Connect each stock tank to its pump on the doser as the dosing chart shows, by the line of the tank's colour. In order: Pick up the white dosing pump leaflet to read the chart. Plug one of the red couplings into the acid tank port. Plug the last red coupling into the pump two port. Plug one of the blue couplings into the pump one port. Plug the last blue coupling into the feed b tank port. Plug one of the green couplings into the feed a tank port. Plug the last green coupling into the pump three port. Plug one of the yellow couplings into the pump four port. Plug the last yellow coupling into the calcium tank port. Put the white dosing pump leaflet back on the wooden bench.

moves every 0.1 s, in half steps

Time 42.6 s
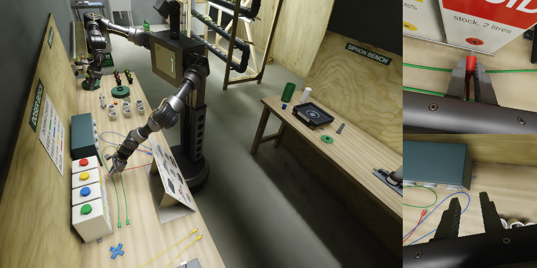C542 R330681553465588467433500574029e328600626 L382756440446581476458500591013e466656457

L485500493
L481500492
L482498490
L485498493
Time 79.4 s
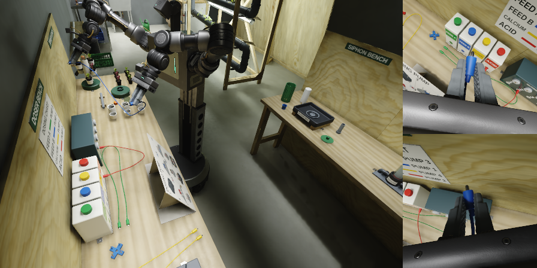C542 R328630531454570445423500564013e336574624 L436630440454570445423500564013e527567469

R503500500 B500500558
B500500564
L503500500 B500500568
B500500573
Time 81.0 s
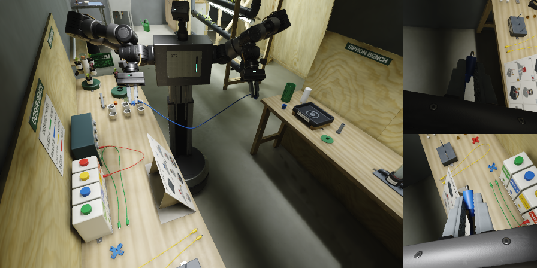C542 R439630440516570430402500478013e370573502 L577630471516570430402500478013e608567560

B500500570
B500500565
R497500500 B500500561
B500500556
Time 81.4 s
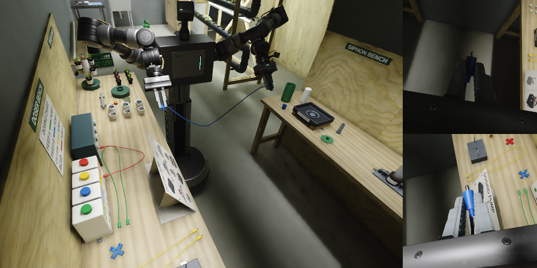C542 R470630436529570434409500460013e390573484 L599630493529570434409500459013e613567587

R497500500 L498500499 B500500549
B500500542
B500500535
B500500528
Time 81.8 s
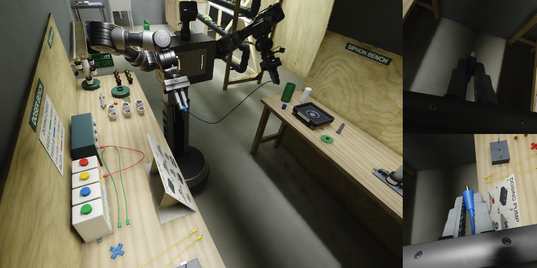C542 R491630436537570439415500448013e406574473 L612630510537570439415500448013e613567604

R496500499 B500500521
L497500497 B500500514
R496500499
L497498497 B504500501
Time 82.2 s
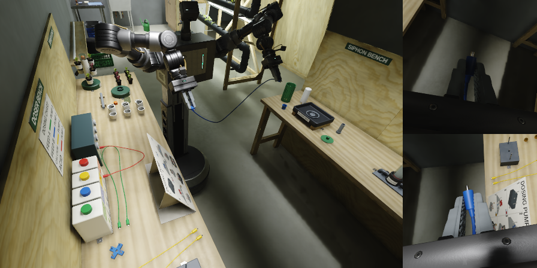C542 R498630437540570441417500444013e411574470 L615630516540570440417500444013e612567610

B512500499
L500500497 B521500499
R505504494500500500500 B530500500
B538500500
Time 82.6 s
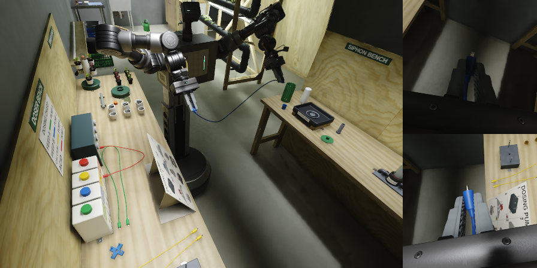C542 R501630431540569440417500444013e415574464 L619629510540569440417500444013e617567603

B546500500
B553500499
B559500499
B564500499
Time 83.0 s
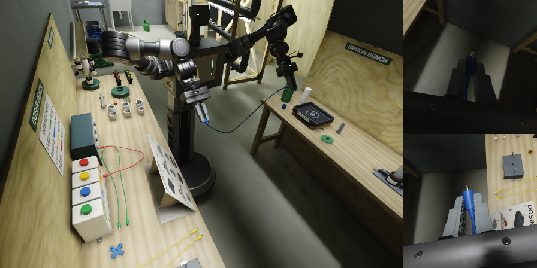C542 R513630413540569440417500444013e427574446 L631630491540570440417500444013e629567585

B567500500
B570500500
B571500500
B572500500
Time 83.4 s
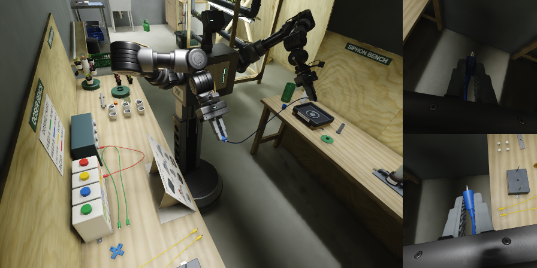C542 R530630388540569440417500445013e443574421 L648630466540570440417500444013e645567561

B571500500
B568500499
R499498502 B565500499
B560500499
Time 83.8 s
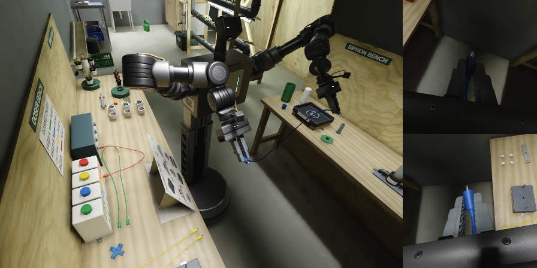C542 R546630363540570440417500445013e459574397 L664630441540570440417500444013e661567536

B554500500
B548500500
B540500500
B532500500
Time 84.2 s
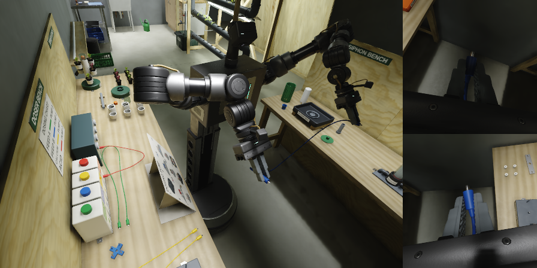C542 R558630345540570440417500445013e470574380 L676631423540570440417500444013e673567519

B523500500
B515500500
hold
B501500496
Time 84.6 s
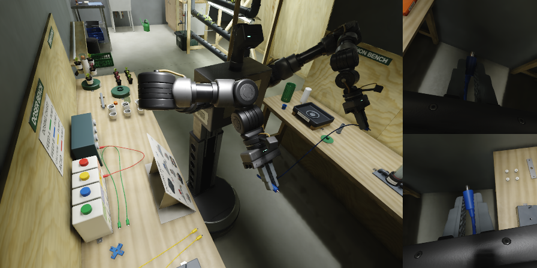C542 R562630339540570440417500445013e474574374 L679631417540570440417500444013e677567513

B499500490
B500500483
B500500477
L500502494 B500500471
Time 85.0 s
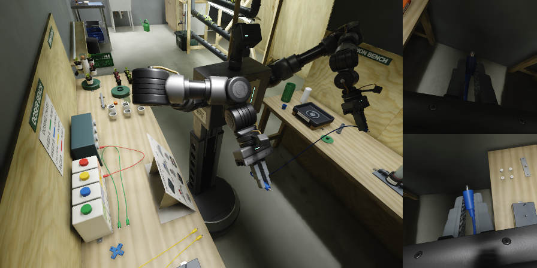C542 R554630340537569438414500448013e469574377 L675630413537570438415500448013e677567507

R498502496 B500500465
L496498499 B500500459
R495498503 L496496502498502499500 B500500453
L497498500 B500500448
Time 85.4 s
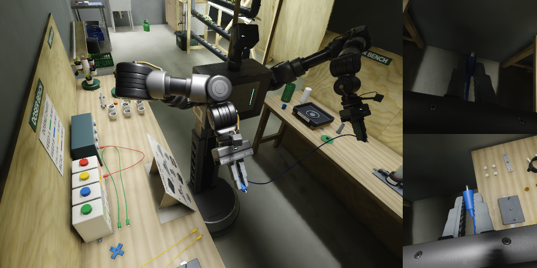C542 R535630339530569434409500459013e454574386 L664630397529569434409500459013e677567491

B500500443
B500500439
L498500499 B500500434
B500500429
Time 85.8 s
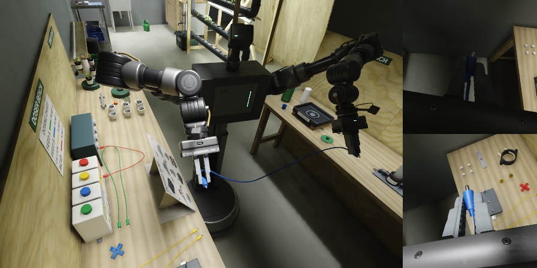C542 R506630342518569430403500476013e435574404 L643630376517569430403500476013e673567466

B500500426
R496500502 B500500423
B500500420
R499500502 B500500418
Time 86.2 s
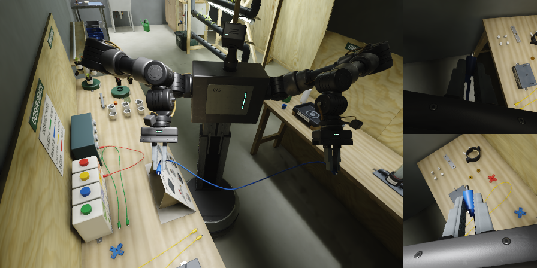C542 R471630354502569428400500498013e416574430 L612630356501569428400500499013e662567437

B500500415
B500500414
L499498502 B500500413
B500500412
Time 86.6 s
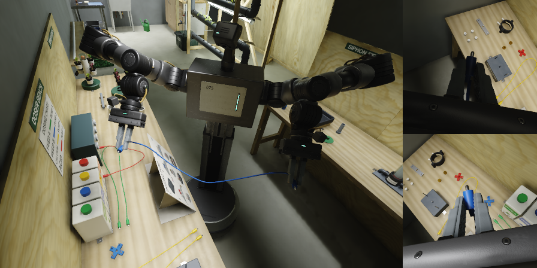C542 R436630376483569430403500523013e402574463 L574630342483569430403500524013e642567409

B500500412
B500500413
B500500414
B500500415
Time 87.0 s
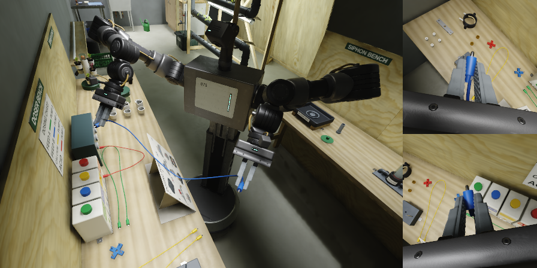C542 R408630407466569437412500548013e397574500 L532630339465569437412500548013e615567385

B500500418
R502498501 B500500419
B500500423
B500500427
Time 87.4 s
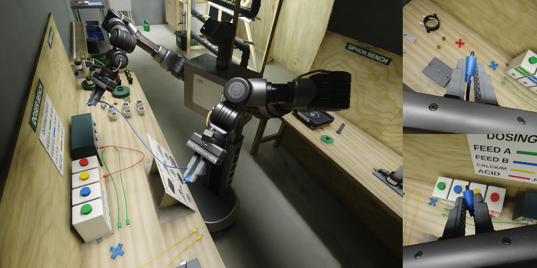C542 R389630441452569446426500567013e401574534 L494630346451569447426500567013e585567371

B500500431
L503500500 B500500434
L503500500 B500500439
B500500444
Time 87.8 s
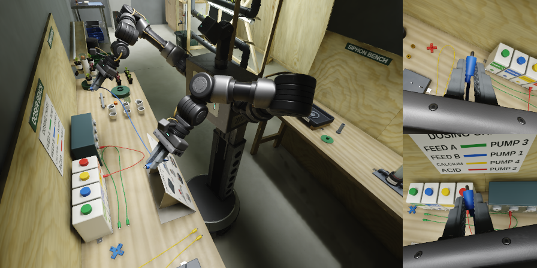C542 R381630471442569457440500580013e410574560 L464630358442569457441500580013e559567364

R501500498 B500500449
B500500454
B500500460
R501498498 L503500497 B500500467
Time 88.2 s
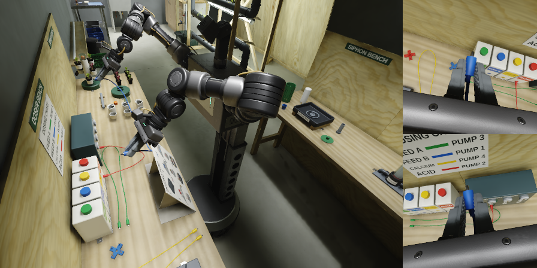C542 R378630494437569465452500588013e420574577 L445630369436569466452500588013e540567363

B500500473
B500500478
R503500497 B500500484
R501500496 L504500498 B500500491
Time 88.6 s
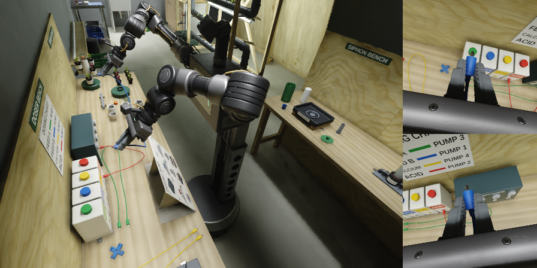C542 R378630504435569470458500591013e425574585 L437630376434569470458500591013e531567363

hold
hold
hold
L500498500
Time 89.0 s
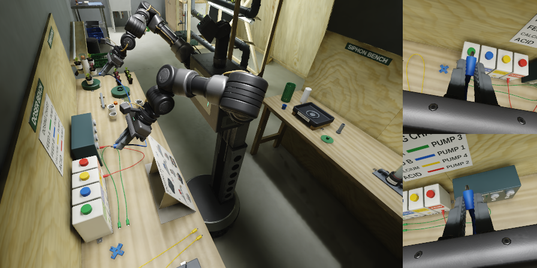C542 R378630505435569470459500591013e425574585 L437630376434569471459500591013e531567363

hold
hold
hold
hold
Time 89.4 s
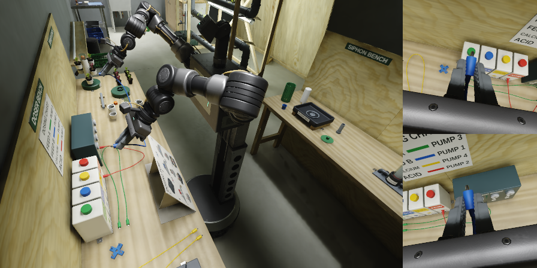C542 R378630505435569470459500591013e425574585 L437630376434569470459500591013e531567363

hold
R492500504 L492500504
R481502510 L481502510
R463506519 L463506519
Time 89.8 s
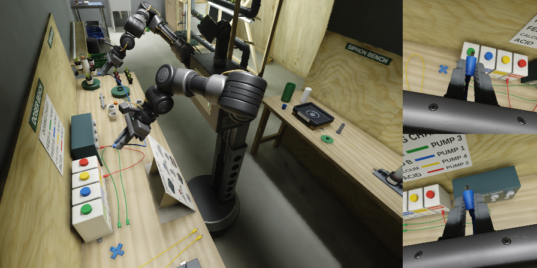C542 R377630505434569470459500591013e425575586 L435630377434569471459500591013e529567364

R446510527 L446508527
R425512536 L425510536
R410514542 L411514543
R400516547 L403516547e404500555
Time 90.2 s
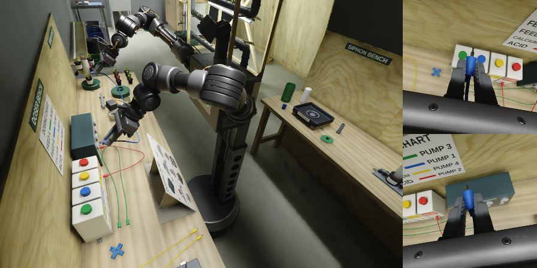C542 R364632511435570470459500591013e423582591 L423632383434569470459500591013e516566370

R398516550 L399514549
R399514549e491530516 L399514549
R402514548 L401514550
R403514547 L402516548500500500500
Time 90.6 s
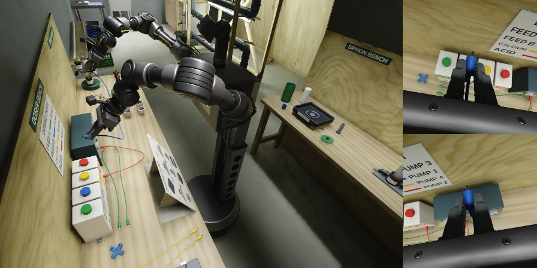C542 R345635521435570470458500591013e421588594 L403635393434570470459500591013e497568382

R407520542 L407520545
R423528529 L421530538
R447540513500500500500 L440540531500500500500
R480556493501500498500 L466556519501500498500
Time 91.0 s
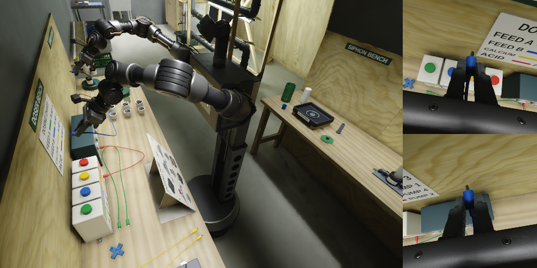C542 R329641528435570470459501591013e418593592 L387641401435570470459500591013e484574392

R505566475503500497500 L489568509e470534511
R528578458503500497500 L508580499503500497500
R540586450503500497500e484522482 L518586497501500496500
R547592448502500494500 L524590494502500494500
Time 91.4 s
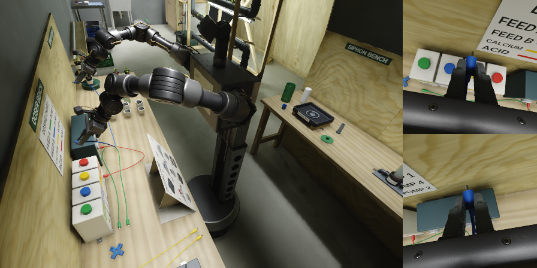C542 R332655521436571471459500591013e414599589 L387656402437572471458500591013e479581392

R547592448 L525592495502500494500
R547592448502498494500 L525594495504500495500
R548592446502498494500 L525594495504500495500
R548592446 L525592495502500494500
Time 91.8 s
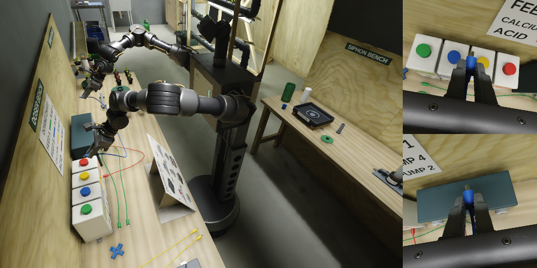C542 R341673511439574472458500591013e410604584 L391674401439574472458500591013e476591388

R548592446501500496500e477534452 L525592495e488568474
R547592448502500494500 L524592497501500496500
R547592448 L524592497504500495500
R545592446501500496500 L524592494504500495500
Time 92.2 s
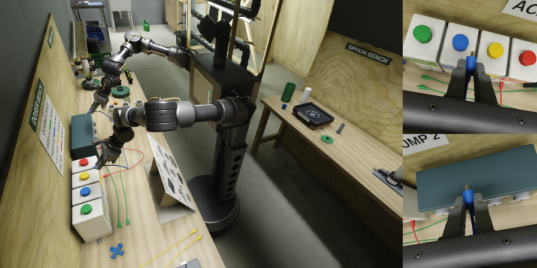C542 R350691501442577473458500591013e406612574 L396691400442577473458500591013e474603383

R547592448501500496500 L525592495502500494500
R545592449504500495500 L524592497e498576480
R547592448504500495500 L524592497501500496500
R545592449502500494500e491552433 L524592494503500497500
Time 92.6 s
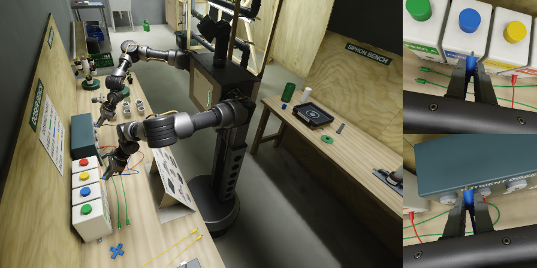C542 R359710491444579475458500591013e403622562 L400709399444579474458500591013e473617380

R542590449501500496500e496554434 L521590494503500497500e504572485
R536588457 L518588497503500497500e509580484
R530586465501500498500 L513586497501500496500
R518584476 L507584495
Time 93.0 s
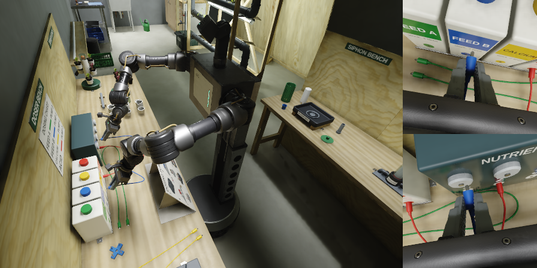C542 R366727482446580475459500591013e402633550 L404727398446581475458500591013e474632378

R507580482500500497500 L501580496
R498578490 L497578497
R495574493 L494574498e509572508
R493572496 L491572498
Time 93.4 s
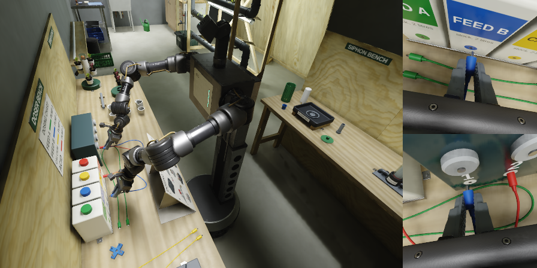C542 R366742479447581476459500591013e404644545 L403742397447581475458501591013e474644380

R493566496 L494566495
R493554496 L494554498
R496542499e511542496 L496542499
R497526500e509532502 L497526500
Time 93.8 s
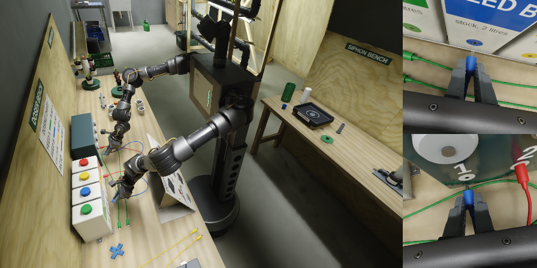C542 R365754478447581475458500591013e406653542 L402754396447581475458500591013e475654383

R499514502 L500514500
R500504500 L500504500
hold
hold
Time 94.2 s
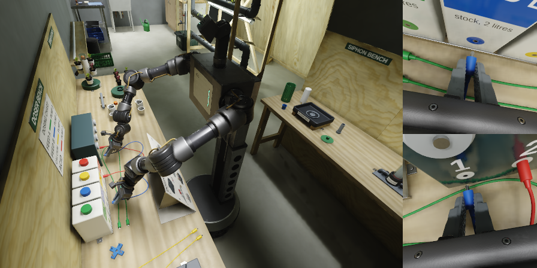C542 R364756478447581475459500591013e407655542 L402756396447581475458500591013e475655384

hold
R498500499 L497498497
R494500498 L494498498
R488500495 L488498495
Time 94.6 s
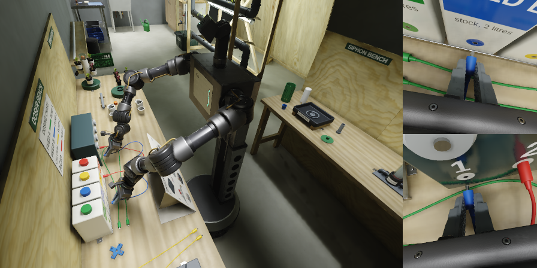C542 R364756478447581475459500591013e407656542 L401755396447581475458500591013e475655384

R484500494502500501500 L484500494503502500500
R481500492 L481500492
R482498490 L481498489
R486498491 L484498491
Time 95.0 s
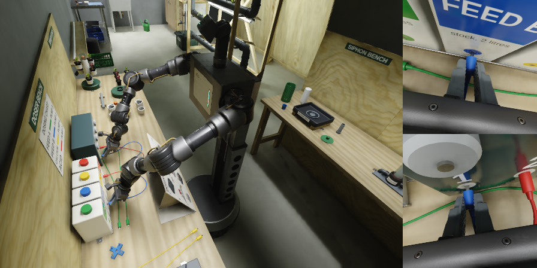C542 R361756477446581476459499591013e408656540 L398755395447581477459499591013e474655386

R488500493 L488498493
L487500494
hold
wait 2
L488498493
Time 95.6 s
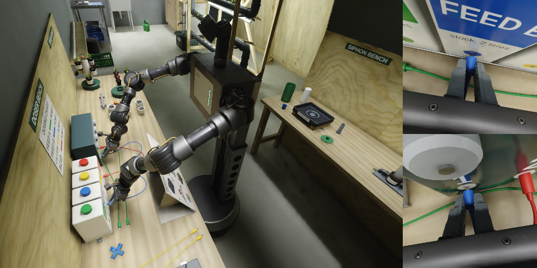C542 R360756477447581476459499591013e408656539 L397755395447582477459499591013e474656387

R490500494 L485498493497500503500
L479496490498498506500
L475494487
L469492484496500507500
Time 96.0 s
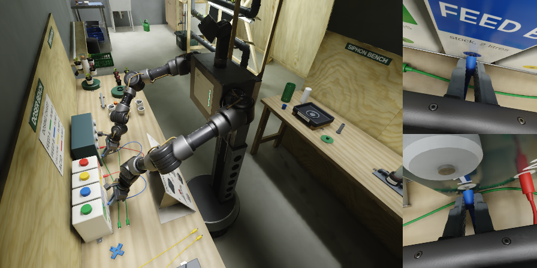C542 R360756477447581476459499591013e408656539 L397755394448582477459500591013e474656387

R490500494 L466490482496500507500
L464490483
L469490484497498510500
L473490485
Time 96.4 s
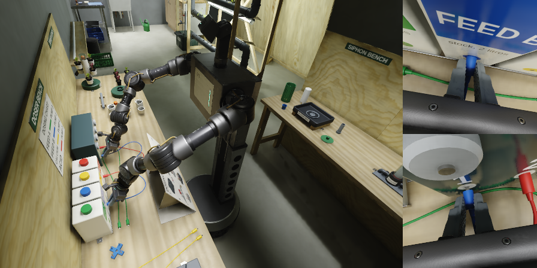C542 R360756477447581476459499591013e408656539 L396755394447582477459500591013e473656388

L476492488
R488500493 L482492490498498506500
R484498491 L488494493
R478496489497500503500 L493496496
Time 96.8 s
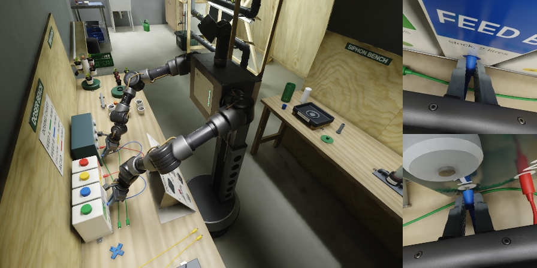C542 R360756477447582476458499591013e408656539 L396755394447581476459500591013e473656387

R473494488 L494498498499500504500
R468494486496500507500 L496498499
R463492485
R463492485
